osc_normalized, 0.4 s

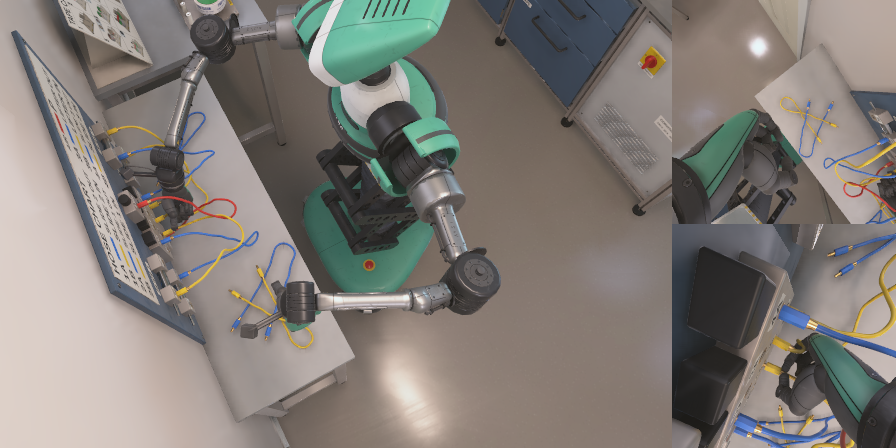R 607 -25 917, 32 81 -49, 1 -52 -85, 0, tips 17 39 107, 19 55 109, 7 46 63, -11 43 55, -22 42 51. L 432 324 1123, 5 -76 -64, 0 -64 76, 15, tips 18 -26 107, 17 -68 108, 7 -44 74, -10 -40 66, -21 -39 59. Base. Camera 428 619 2209, -15 -33 -93, -88 47 -2

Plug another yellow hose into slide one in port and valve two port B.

[0.032, 0.001, 0.001, 0.000, 0.000, 0.000, 1.00, 0.000, 0.000, 0.000, 0.000, 0.000, 0.000, 0.000, 0.000, 0.000, 0.000, 0.000, 0.000, 0.000, 0.000, 0.000, 0.000, 0.000, 0.000, 0.000, 0.000, 0.000, 0.70, 0.000, 0.000, 0.000, 0.000, 0.000, 0.000, 0.000, 0.000, 0.000, 0.000, 0.000, 0.000, 0.000, 0.000, 0.000, 0.000, 0.000, 0.000]
